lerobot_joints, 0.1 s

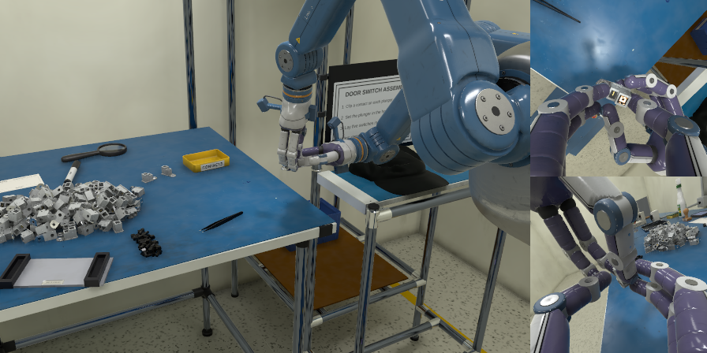R joints 101 -20 68 108 -82 -41, 582 167 125, 0 100 -1, 95 0 -31, 21, tips 0 -16 143, 12 24 147, -12 20 146. L joints 143 -6 103 20 -29 119, 582 172 137, 19 -10 -98, 64 -74 20, 23, tips 0 17 146, 12 -17 147, -12 -28 147. Torso joints 718. Camera -349 734 564, 81 -43 -40, -46 -89 1
{"right_j1.pos": 101.0, "right_j2.pos": -19.7, "right_j3.pos": 67.9, "right_j4.pos": 108.0, "right_j5.pos": -82.4, "right_j6.pos": -40.8, "right_grip.pos": 17, "right_thumb_x.pos": 0.0, "right_thumb_y.pos": -16.4, "right_thumb_z.pos": 143.4, "right_index_x.pos": 11.5, "right_index_y.pos": 24.2, "right_index_z.pos": 147.2, "right_middle_x.pos": -11.5, "right_middle_y.pos": 19.6, "right_middle_z.pos": 145.9, "left_j1.pos": 143.3, "left_j2.pos": -6.2, "left_j3.pos": 103.2, "left_j4.pos": 20.2, "left_j5.pos": -28.6, "left_j6.pos": 119.0, "left_grip.pos": 18, "left_thumb_x.pos": 0.0, "left_thumb_y.pos": 17.3, "left_thumb_z.pos": 146.1, "left_index_x.pos": 11.5, "left_index_y.pos": -17.2, "left_index_z.pos": 147.1, "left_middle_x.pos": -11.5, "left_middle_y.pos": -27.6, "left_middle_z.pos": 146.9, "t1.pos": 718.3}

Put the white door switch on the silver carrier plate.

{"right_j1.pos": 101.0, "right_j2.pos": -19.7, "right_j3.pos": 67.9, "right_j4.pos": 108.0, "right_j5.pos": -82.4, "right_j6.pos": -40.8, "right_grip.pos": 23, "right_thumb_x.pos": 0.0, "right_thumb_y.pos": -25.1, "right_thumb_z.pos": 145.9, "right_index_x.pos": 11.5, "right_index_y.pos": 22.1, "right_index_z.pos": 146.7, "right_middle_x.pos": -11.5, "right_middle_y.pos": 21.3, "right_middle_z.pos": 146.3, "left_j1.pos": 143.3, "left_j2.pos": -6.2, "left_j3.pos": 103.1, "left_j4.pos": 20.2, "left_j5.pos": -28.6, "left_j6.pos": 119.0, "left_grip.pos": 7, "left_thumb_x.pos": 0.0, "left_thumb_y.pos": 12.0, "left_thumb_z.pos": 144.3, "left_index_x.pos": 11.5, "left_index_y.pos": -8.3, "left_index_z.pos": 144.1, "left_middle_x.pos": -11.5, "left_middle_y.pos": -25.6, "left_middle_z.pos": 146.1, "t1.pos": 718.3}
